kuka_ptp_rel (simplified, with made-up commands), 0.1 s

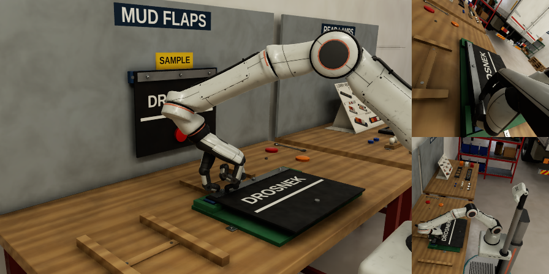R joints -20 43 73 -58 115 109, 622 109 42, 1 2 -100, -55 -83 -2, 3, tips 25 49 155, 26 83 157, 9 64 90, -14 60 80, -31 59 73. Torso joints 508. Base. Camera -71 893 460, 68 -70 -23, -71 -70 1

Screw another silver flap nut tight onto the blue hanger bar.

PTP_REL {A1 -1.04, A2 -3.66, A3 6.15, A4 -0.98, A5 -8.87, A6 -3.02}
SET_little({little_x -1.1, little_y -0.3, little_z -0.6})
